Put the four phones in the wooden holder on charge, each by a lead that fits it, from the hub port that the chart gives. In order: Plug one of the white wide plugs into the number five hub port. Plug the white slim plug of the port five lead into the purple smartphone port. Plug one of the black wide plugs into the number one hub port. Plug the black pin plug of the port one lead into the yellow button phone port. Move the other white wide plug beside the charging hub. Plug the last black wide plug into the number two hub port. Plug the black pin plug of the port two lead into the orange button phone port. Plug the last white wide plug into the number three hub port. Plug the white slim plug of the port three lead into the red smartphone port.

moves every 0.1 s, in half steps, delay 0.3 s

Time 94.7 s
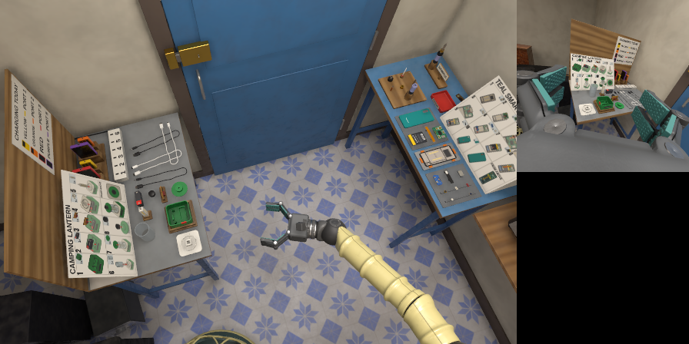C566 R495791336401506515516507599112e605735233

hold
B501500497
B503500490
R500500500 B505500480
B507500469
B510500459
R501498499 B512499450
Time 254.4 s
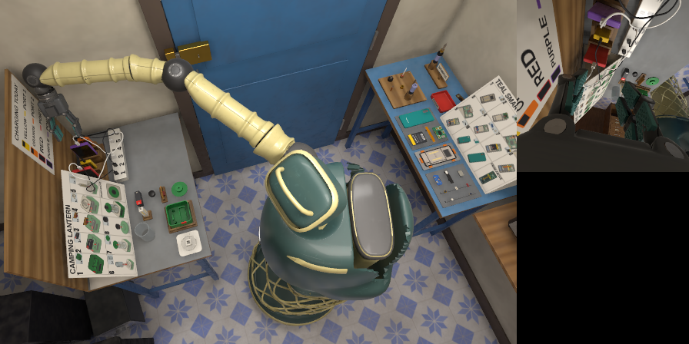C566 R309795429513587453596501528060e421752460

hold
hold
hold
hold
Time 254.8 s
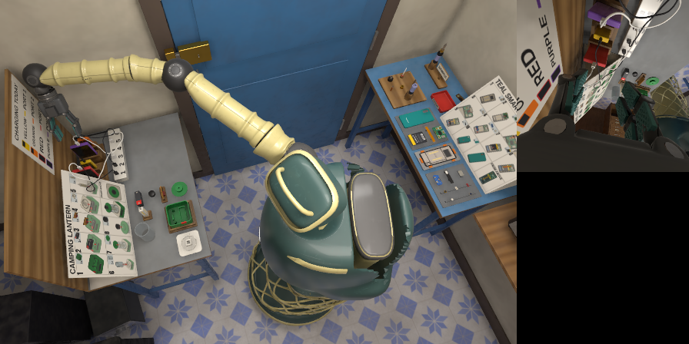C566 R309795429513587453596501528060e421752460

hold
hold
hold
hold
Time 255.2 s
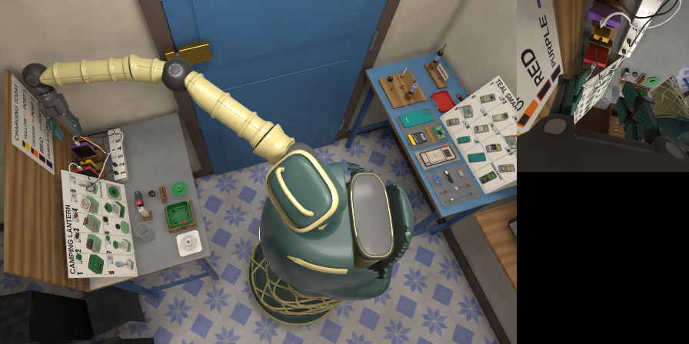C566 R309795429513588453596501528060e421752459

done
